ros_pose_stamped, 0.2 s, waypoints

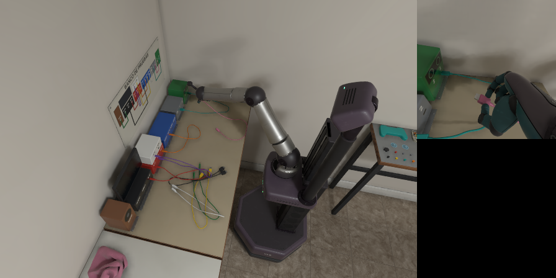R 617 -390 99, 35 -13 -93, -35 -94 0, 5, tips 18 33 106, 19 60 108, 7 45 63, -10 43 56, -22 42 51. Base. Camera 285 800 1220, 15 -61 -78, -97 -23 0
pose: {position: {x: 0.6166, y: -0.3897, z: 0.0989}, orientation: {x: 0.966, y: -0.174, z: 0.188, w: 0.036}}
gripper: {position: 0.0050}
thumb: {thumb_x: 0.0177, thumb_y: 0.0325, thumb_z: 0.1065}
index: {index_x: 0.0192, index_y: 0.0600, index_z: 0.1082}
middle: {middle_x: 0.0067, middle_y: 0.0451, middle_z: 0.0627}
ring: {ring_x: -0.0100, ring_y: 0.0434, ring_z: 0.0557}
little: {little_x: -0.0219, little_y: 0.0417, little_z: 0.0510}
base: {forward: 0.0000, left: 0.0000, turn_left: 0.000}

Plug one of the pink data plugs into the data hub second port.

pose: {position: {x: 0.6169, y: -0.3872, z: 0.0991}, orientation: {x: 0.966, y: -0.174, z: 0.188, w: 0.036}}
gripper: {position: 0.0000}
thumb: {thumb_x: 0.0186, thumb_y: 0.0404, thumb_z: 0.1028}
index: {index_x: 0.0202, index_y: 0.0515, index_z: 0.1038}
middle: {middle_x: 0.0067, middle_y: 0.0451, middle_z: 0.0626}
ring: {ring_x: -0.0101, ring_y: 0.0428, ring_z: 0.0558}
little: {little_x: -0.0215, little_y: 0.0417, little_z: 0.0510}
base: {forward: 0.0001, left: 0.0001, turn_left: 0.000}
